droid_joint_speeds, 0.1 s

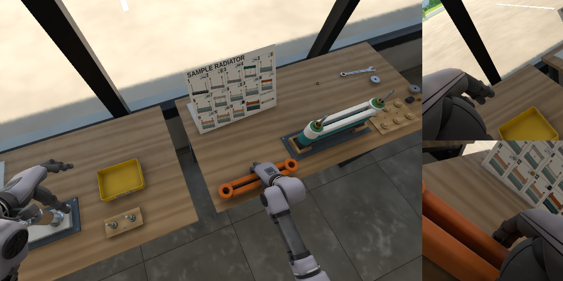R joints -17 3 105 6 -51 -6, 380 -275 25, 0 0 -100, 100 9 0, 59, tips 15 10 124, 24 84 125, 5 84 125, -11 40 66, -27 38 59. L joints 6 36 136 38 -93 33, 450 311 336, 0 -20 -98, -100 0 0, 96, tips 15 12 123, 26 -105 124, 5 -106 125, -16 -106 122, -40 -102 103. Torso joints 602. Base. Head -17 64. Camera 219 -18 874, 42 -13 -90, -30 -96 0

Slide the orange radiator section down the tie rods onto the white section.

[0.00, 0.00, 0.00, 0.00, 0.00, 0.00, 0.48, 0.000, 0.022, 0.000, -0.002, -0.018, 0.000, 0.000, -0.019, 0.000, 0.000, 0.000, 0.000, 0.000, 0.000, 0.000, 0.00, 0.00, 0.00, 0.00, 0.00, 0.00, 0.00, 0.000, 0.000, 0.000, 0.000, 0.000, 0.000, 0.000, 0.000, 0.000, 0.000, 0.000, 0.000, 0.000, 0.000, 0.000, 0.000, 0.000, 0.000, 0.00, 0.00, 0.00]
